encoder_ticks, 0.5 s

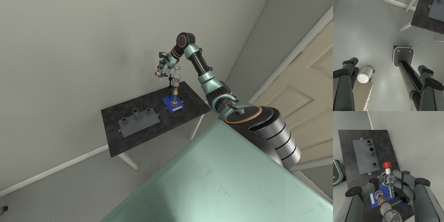R joints 35 43 88 63 -95 26, 612 -409 383, 46 33 -83, 86 -41 31, 16, tips 0 -17 145, 12 17 146, -12 16 146. L joints 14 125 138 -55 76 -51, 314 326 484, 0 0 -100, 0 -100 0, 126, tips 0 75 145, 12 -74 147, -12 -74 147. Torso joints 796. Base. Camera 111 -47 799, 47 -38 -80, -63 -78 0
2445,2542,3052,2760,972,2345,16,0,-17,145,12,17,146,-12,16,146,2209,3466,3614,1419,2912,1465,126,0,75,145,12,-74,147,-12,-74,147,796,0,0,2048

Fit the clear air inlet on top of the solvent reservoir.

2578,2641,2943,2837,868,2270,1,0,-5,140,12,8,143,-12,7,142,2209,3468,3614,1420,2911,1465,126,0,75,145,12,-74,147,-12,-74,147,796,0,0,2048
